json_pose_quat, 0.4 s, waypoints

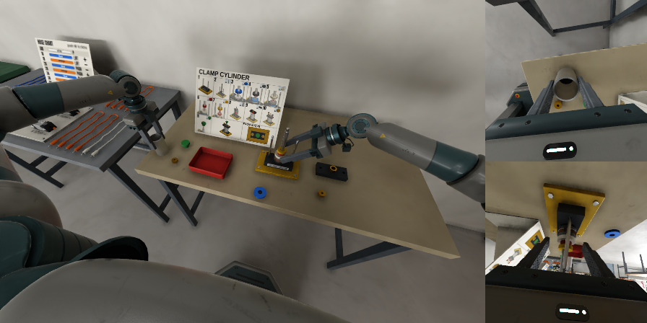R 602 -22 93, 1 74 -67, -100 1 0, 82. L 536 530 65, 0 0 -100, 100 -1 0, 56. Base. Head 16 51. Camera 128 22 583, 60 17 -78, 27 -96 0
{"right": {"position": [0.602, -0.022, 0.093], "rotation": [0.289, -0.643, 0.650, 0.285], "gripper": 0.082}, "left": {"position": [0.536, 0.530, 0.065], "rotation": [0.000, -0.710, -0.704, -0.002], "gripper": 0.056}, "base": [0.000, 0.000, 0.000], "head": [0.273, 0.891]}

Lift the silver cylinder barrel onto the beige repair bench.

{"left": {"position": [0.537, 0.530, 0.064], "rotation": [0.000, -0.709, -0.705, -0.001], "gripper": 0.080}, "head": [0.272, 0.891]}
